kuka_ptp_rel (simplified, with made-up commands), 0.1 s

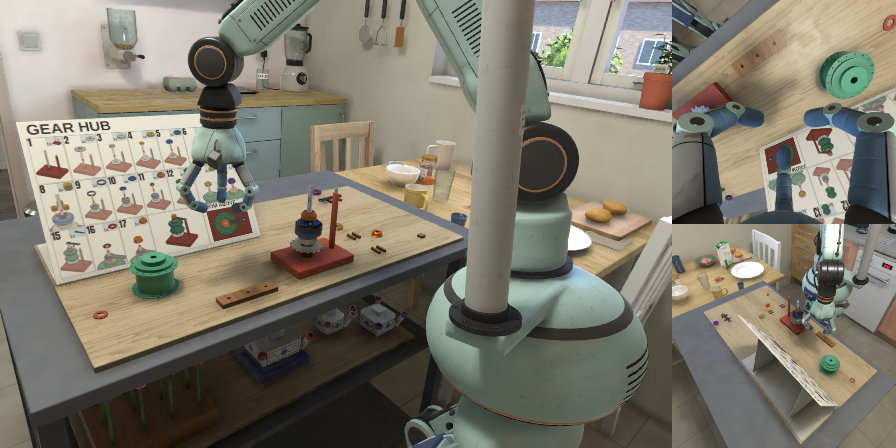R joints -37 23 102 -7 48 18, 377 293 157, 0 -1 -100, 91 40 0, 49, tips 0 -32 133, 28 16 133, -28 16 133. Torso joints 264. Base. Camera -295 715 466, 62 -68 -39, -71 -70 8

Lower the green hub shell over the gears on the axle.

PTP_REL {A1 -1.20, A2 2.95, A3 -3.92, A4 -0.07, A5 1.09, A6 1.14}
GRIP(49.0)
